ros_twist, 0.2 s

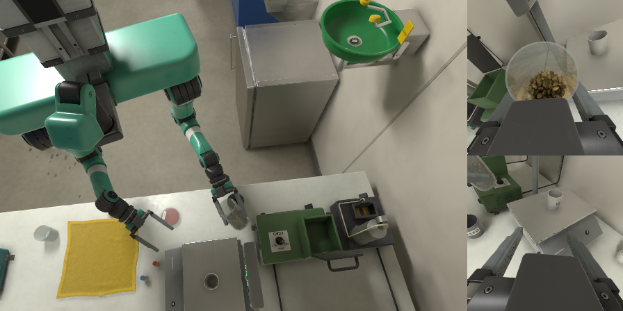R 321 -51 224, 70 52 -49, 59 -81 0, 80. L 360 226 241, 93 5 -35, -9 -93 -37, 71. Base. Camera 573 133 1273, -40 17 -90, 39 92 0

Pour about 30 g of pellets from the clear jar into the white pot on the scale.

right_twist: {linear: {x: 0.000, y: 0.000, z: 0.000}, angular: {x: 0.00, y: 0.00, z: 0.00}}
right_gripper: {position: 0.080}
left_twist: {linear: {x: 0.101, y: -0.137, z: 0.036}, angular: {x: 0.37, y: -0.21, z: -0.56}}
left_gripper: {position: 0.066}
cmd_vel: {linear: {x: 0.000, y: 0.000}, angular: {z: 0.00}}
